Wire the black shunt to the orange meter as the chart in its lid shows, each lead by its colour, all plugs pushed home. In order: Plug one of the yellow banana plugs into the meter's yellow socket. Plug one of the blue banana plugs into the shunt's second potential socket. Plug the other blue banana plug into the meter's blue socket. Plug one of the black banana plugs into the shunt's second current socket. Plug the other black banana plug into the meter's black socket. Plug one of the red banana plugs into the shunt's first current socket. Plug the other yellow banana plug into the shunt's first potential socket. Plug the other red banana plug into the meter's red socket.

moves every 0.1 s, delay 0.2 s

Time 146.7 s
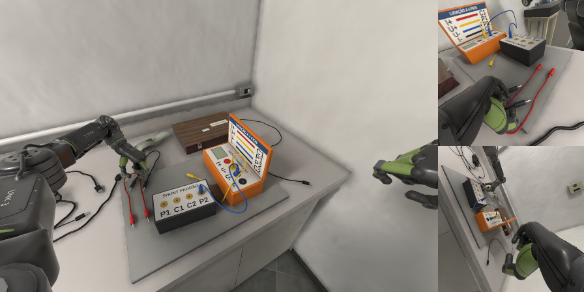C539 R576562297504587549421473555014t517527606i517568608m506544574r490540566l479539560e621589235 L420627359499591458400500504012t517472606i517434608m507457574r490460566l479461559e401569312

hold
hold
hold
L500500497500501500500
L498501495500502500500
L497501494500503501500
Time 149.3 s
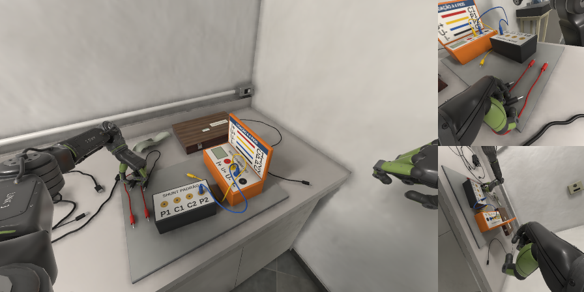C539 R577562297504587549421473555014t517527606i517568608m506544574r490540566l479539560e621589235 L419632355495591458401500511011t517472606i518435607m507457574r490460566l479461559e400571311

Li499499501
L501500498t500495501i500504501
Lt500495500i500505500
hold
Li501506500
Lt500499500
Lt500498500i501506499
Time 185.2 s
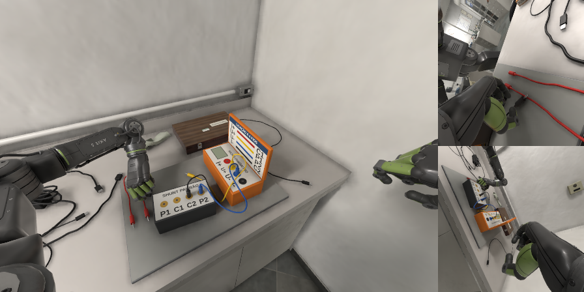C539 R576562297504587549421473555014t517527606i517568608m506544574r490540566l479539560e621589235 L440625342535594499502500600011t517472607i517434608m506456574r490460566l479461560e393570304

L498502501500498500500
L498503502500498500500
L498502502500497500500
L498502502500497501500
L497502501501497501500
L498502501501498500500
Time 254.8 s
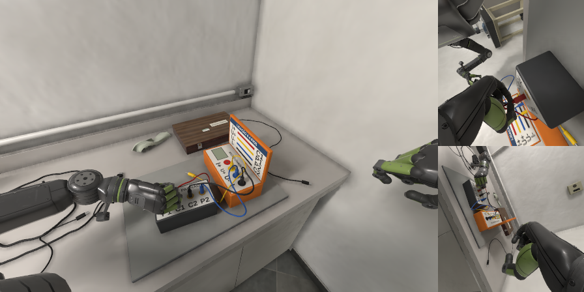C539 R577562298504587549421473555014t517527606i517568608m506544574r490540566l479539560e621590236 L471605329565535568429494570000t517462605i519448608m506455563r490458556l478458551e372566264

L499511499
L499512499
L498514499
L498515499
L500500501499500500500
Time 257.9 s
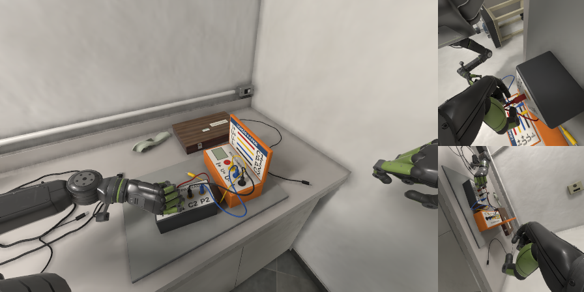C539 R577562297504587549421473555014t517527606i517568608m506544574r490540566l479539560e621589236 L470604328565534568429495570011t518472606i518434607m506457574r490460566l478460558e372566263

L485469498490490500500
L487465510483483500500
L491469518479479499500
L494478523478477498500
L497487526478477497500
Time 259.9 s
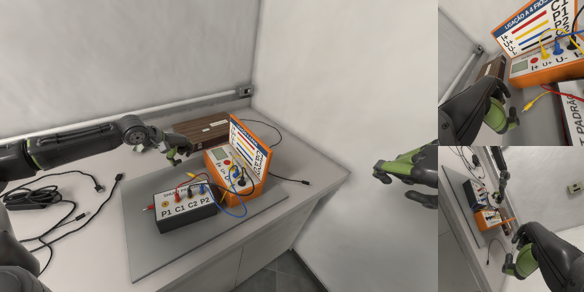C539 R577562297504587549421473555014t517527606i517568608m506544574r490540566l479539560e621589236 L468609366511599503435510424011t518472606i518434607m506457574r490460566l479461559e388559300

L503521497
L501514497
L501508497
L501503498500500500500
hold
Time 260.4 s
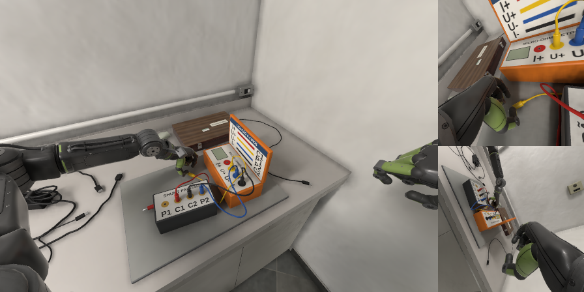C539 R576562297504587549421473555014t517527606i517568608m506544574r490540566l479539560e621589235 L471625367514599491452499413011t518472606i518434607m506457574r490460566l479460559e392563305

hold
hold
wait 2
L499498499
hold
hold
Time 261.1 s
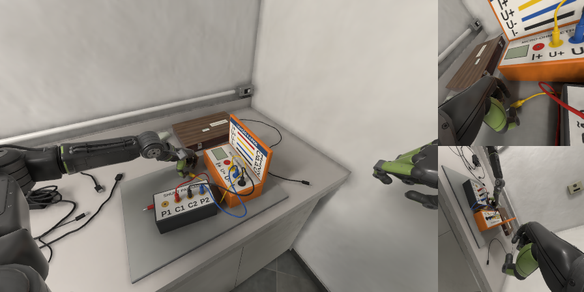C539 R576562297504587549421473555014t517527606i517568608m506544574r490540566l479539560e621589236 L471627367514599491452499413011t518472606i518434607m506457574r490460566l479460559e393563305

hold
L501500498
L502501496
L502502495
L502502495500500499500
L502502494
L502502494
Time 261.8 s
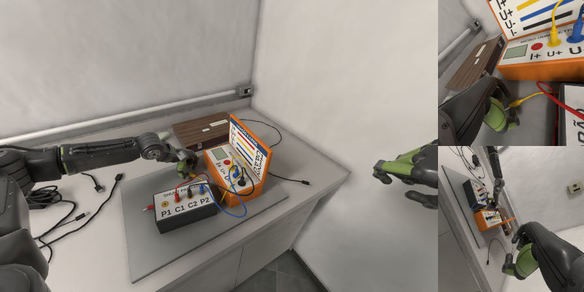C539 R576562297504587549421473555014t517527606i517568608m506544574r490540566l479539560e621589236 L472627366514599491451499413011t518472606i518434607m506457574r490460566l479460559e392564305

L502502495501499500500
L501502498
L500503500500500500500
L500504501
L500504501
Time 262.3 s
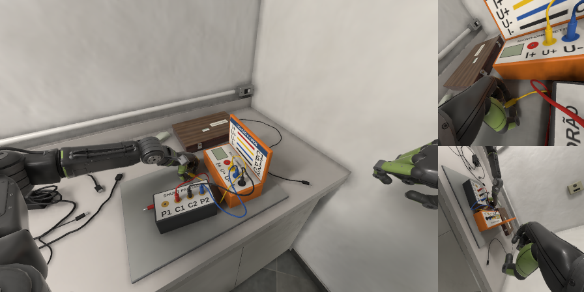C539 R576562297504587549421473555014t517527606i517568608m506544574r490540566l479539560e621589236 L473629364515598492452500412011t518472606i518434607m506457574r490460566l479461559e392564305

L500503501
L500503501
L500503501
L500503502
L500504502
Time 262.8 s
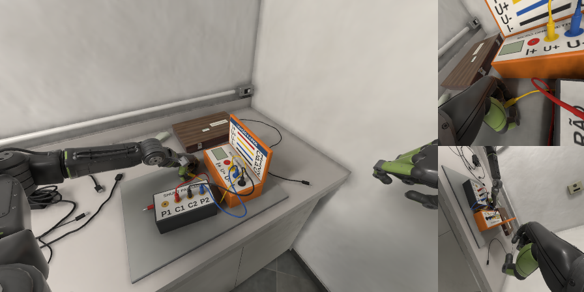C539 R576562297504587549421473555014t517527606i517568608m506544574r490540566l479539560e621589236 L473632365515598492452500412011t518472606i518434607m506457574r490460566l479460559e393565305

L500499498
hold
hold
hold
hold
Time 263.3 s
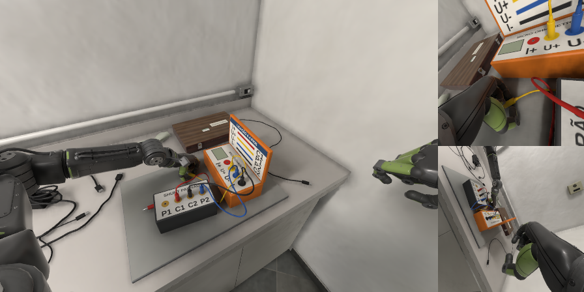C539 R577562297504587549421473555014t517527606i517568608m506544574r490540566l479539560e621590236 L473632366515598491452500412012t518472606i518434607m506457574r490460566l479461559e393566306

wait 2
Lt499495500i500505500
Lt500495500
Li500505500
Li500505500
Li501505500
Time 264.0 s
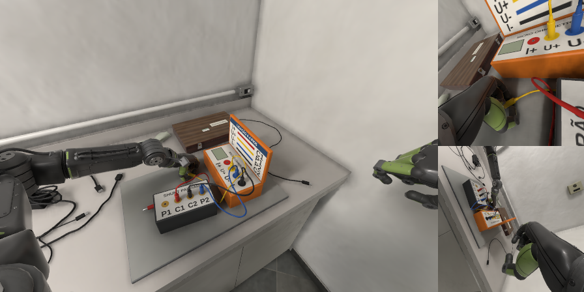C539 R576562297504587549421473555014t517527606i517568608m506544574r490540566l479539560e621589236 L473632366515598492452500412007t517469606i518437608m506457574r490460566l479460559e393566306

Lt500498500i501505500
Lt500497500i500503500
Lt500499499i500502499
Lt501495497i501505496m500500497r500500497l500500498
Lt501492496i502508495
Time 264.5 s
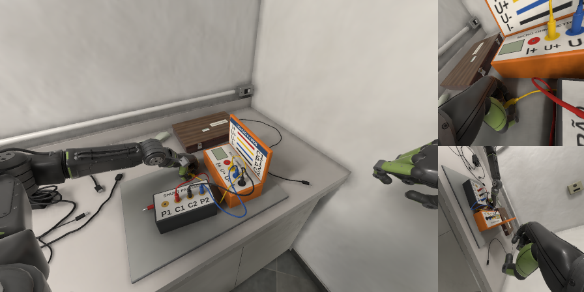C539 R576562297504587549421473555014t517527606i517568608m506544574r490540566l479539560e621589236 L473632366515598492452500412002t518467607i519442608m506457574r490460566l479460559e393566306

Lm500500497r500500497l501500497
Lt500492496i501509496m500500497r500500497
Lt501492496m500500497l501499498
Lm500500497r500500497l500500498
Lm500500497l500500498
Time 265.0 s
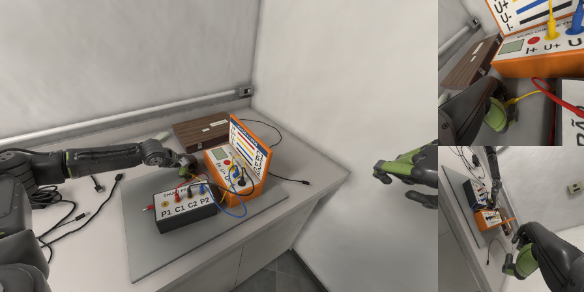C539 R576562297504587549421473555014t517527606i517568608m506544574r490540566l479539560e621589236 L473632366515598492452500412000t518465605i519443607m506457570r490460562l479460556e393566306

Lm500500497r500499497l500500498
L499494499500499500500
L498490499500496500500m500500497r500499498l500499498
L496491496500486500500
L493494494500475500500m500499498r500499498
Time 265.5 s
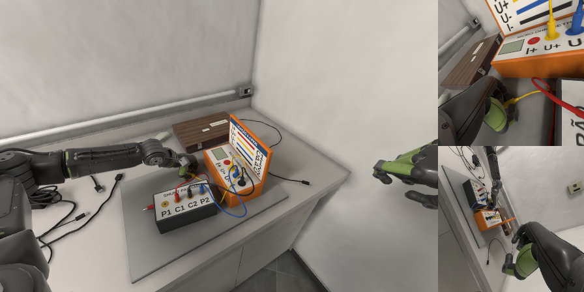C539 R576562297504587549421473555014t517527606i517568608m506544574r490540566l479539560e621589236 L473632366515598492453500412000t518465605i519443607m506457566r490459558l478460553e393565305

L492496494500470499500
L491497494501468499500
L491498494501468500500
L492499494500468500500m500499500r500498499l500499499e509504509
L493499494499469500500
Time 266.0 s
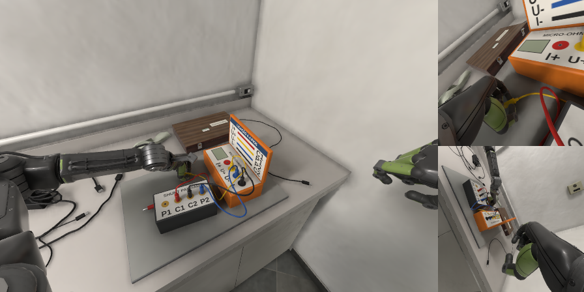C539 R576562297504587549421473555014t517527606i517568608m506544574r490540566l479539560e621589236 L469629364518598499495500400001t518465605i519443607m506456563r490458556l478459551e392567304

L492498494500469500500
L492499493500468500500
L492498494500468500500
L491499494499469500500e518506513
L492500494499469500500e519505513
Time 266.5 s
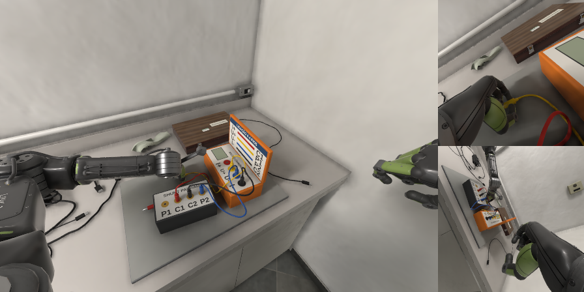C539 R576562297504587549421473555014t517527606i517568608m506544574r490540566l479539560e621589236 L464629361515598510553500415001t518465605i519443607m506455563r490456556l478458551e398570309

L492501494500469500500
L493503494500472500500
L495506496500483500500
L498506498t500494498i501507497
L499504499t500498499i500502499
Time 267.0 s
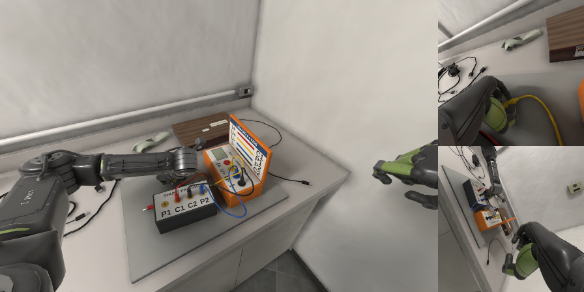C539 R576562297504587549421473555014t517527606i517568608m506544574r490540566l479539560e621590235 L459630358508598516591500458001t518465605i519443607m506455563r490456556l478458551e407575315

Lt500501500i500499500
Lt501504501i500497499
Lt500506501i499496499
Lt500509501i499490499m500501505r500502504l501502504
Li499492500m500500506l500501503
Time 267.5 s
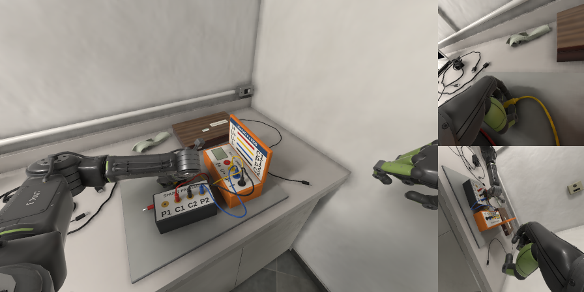C539 R576562297504587549421473555014t517527606i517568608m506544574r490540566l479539560e621590236 L459632358507598517592500462004t518467606i518441608m506455563r490456556l478458551e408576315

Lt499502500i499495501m500500506r500502507l501502505
Lm500500506r500501504l500501503
Lm500501505r500500504
Lt500499500i500501500m500501504r500500502l500500502
Lr500500502
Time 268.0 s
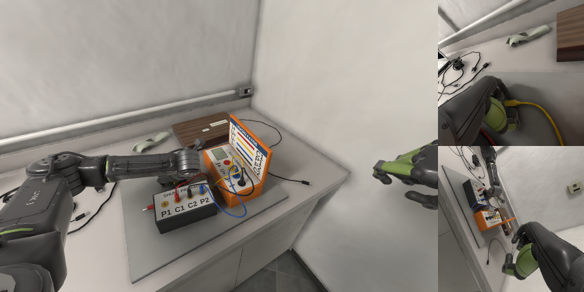C539 R576562297504587549421473555014t517527606i517568608m506544574r490540566l479539560e621590235 L459632358507598516592500462015t517474607i517432608m506455570r490459562l478460556e408576315

Lr500500502
L500498499l500500502
L499491499499501500500r500501501
L499483500499505500500
L499482501497516501500l501500501
L499484502494527502500
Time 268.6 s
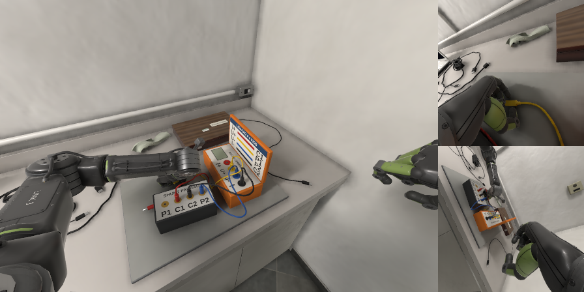C539 R576562297504587549421473555014t517527606i517568608m506544574r490540566l479539560e621590235 L459630358507598516592500461013t517473607i517433608m506457574r490459566l478461559e408575315

L499487502493532503500e482483491
L499490501494533503500
L500492501496534504500
L501492501497534504500
L501493501497533504500
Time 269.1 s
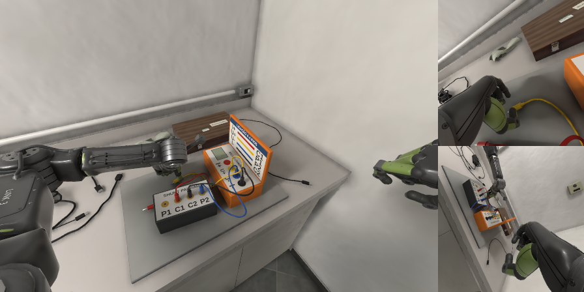C539 R576562297504587549421473555014t517527606i517568608m506544574r490540566l479539560e621589236 L458623359508600502564497423013t517473607i517433608m506457574r490460566l479461560e399568311

L500493501498533504500
L500493500499534503500
L501493500500534503500t500499499i500501499
L501493501500534503500t500499500i500501500
L501493501500534502500
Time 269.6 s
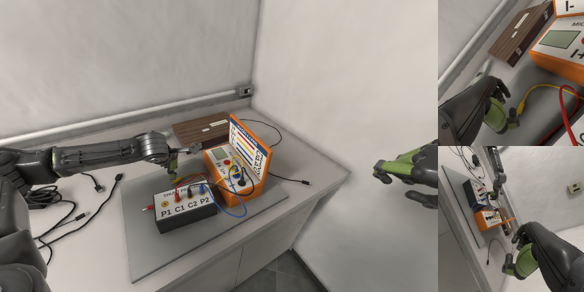C539 R576562297504587549421473555014t517527606i517568608m506544574r490540566l479539560e621589236 L459619360499600495505495400013t517473607i517433608m506457574r490460566l479461560e391564304

L501493501500534501500
L501494501500534501500e494492494
L501494502500534500500
L501495503500533499500
L502497503500534499500
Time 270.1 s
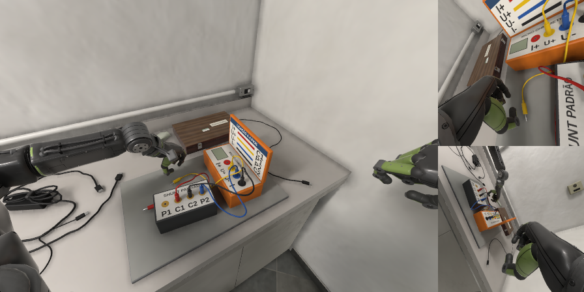C539 R577562297504587549421473555014t517527606i517568608m506544574r490540566l479539560e621589236 L460616361494600498444495418012t517472607i517434608m506457574r490460566l479461560e386560299

L503498503499534499500i500501499
L503501502498534499500i500501500
L503503501497534499500
L503504501497535499500
L502505500496534499500
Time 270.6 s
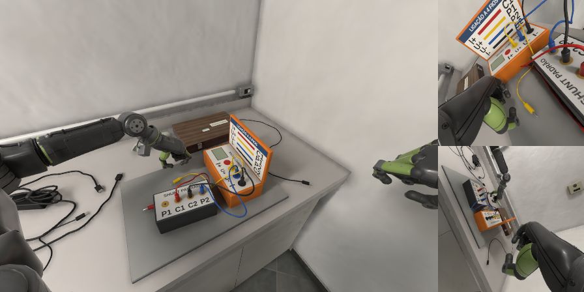C539 R577562297504587549421473555014t517527606i517568608m506544574r490540566l479539560e621590236 L461615363496600500406496467012t517472607i517434608m506457574r490460566l479461560e390561302

L502505499496534500500
L501505499495534501500
L501506498494533501500e536503525
L502507497494533502500
L501510495495531503500
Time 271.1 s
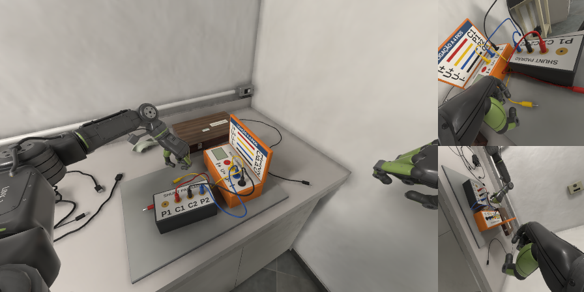C539 R576562297504587549421473555014t517527606i517568608m506544574r490540566l479539560e621589235 L462618364496600496403497526012t517472607i517434608m506457574r490460566l479461560e404566314

L500513493495527503500
L498513492497516502500
L498509492
L498504494500501500500
hold
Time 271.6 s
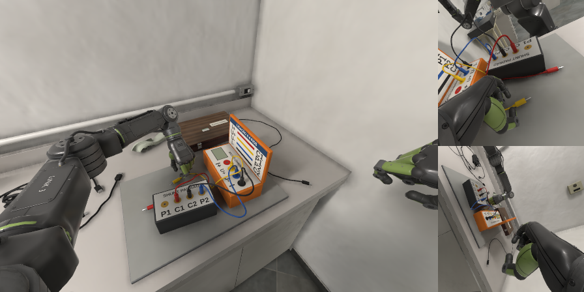C539 R576562297504587549421473555014t517527606i517568608m506544574r490540566l479539560e621589235 L462624361489599489433500574012t517472607i517434608m506457574r490460566l479461560e419568322

hold
hold
hold
L500499499
hold
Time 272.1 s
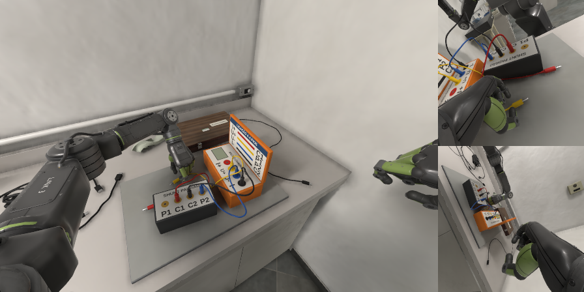C539 R576562297504587549421473555014t517527606i517568608m506544574r490540566l479539560e621589235 L461626360489599489433500574012t517472607i517434608m506457574r490460566l479461560e418569322

hold
L499500499
L498502499500501500500
L497504498500502500500
L497504498500503500500
L496503498500503501500
L496503498
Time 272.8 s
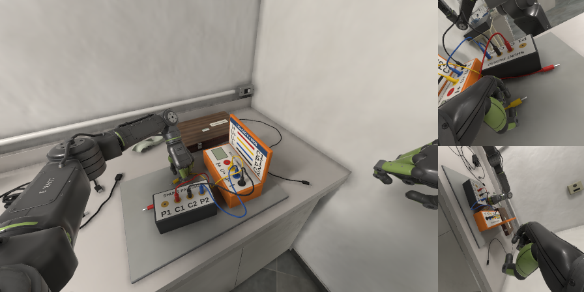C539 R576562297504587549421473555014t517527606i517568608m506544574r490540566l479539560e621589235 L461627360488599489434500575012t517472607i517434608m506457574r490460566l479461560e418570322

L497503498500502500500
L499504498
L502504498
L502503498
L502503498
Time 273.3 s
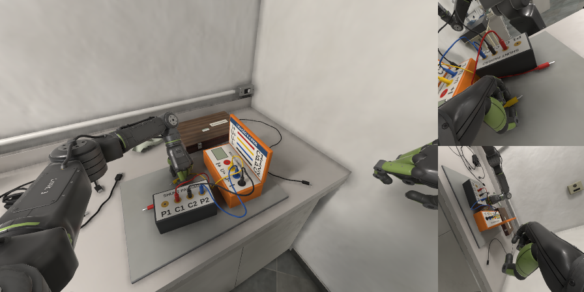C539 R576562297504587549421473555014t517527606i517568608m506544574r490540566l479539560e621589235 L459630359487599490437500578012t517472607i517434608m506457574r490460566l479461560e419571322

L502503498
L502503498
L502504498
L500499499
Lt500499500
